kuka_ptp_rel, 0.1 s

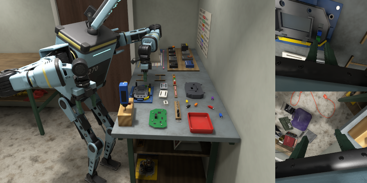R joints 126 84 -91 131 -83 96 -123, 352 -376 144, 1 0 -100, 17 99 0, 70. L joints 129 47 -108 132 -88 78 -73, 368 180 81, -1 -1 -100, -41 91 0, 18. Torso joints 419. Base. Camera 1019 -985 650, -47 76 -44, 86 51 -4

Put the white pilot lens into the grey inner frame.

L: PTP_REL {A1 0.12, A2 2.51, A3 0.17, A4 -2.31, A5 0.49, A6 0.94, A7 -4.76}
L: GRIP(21.8)
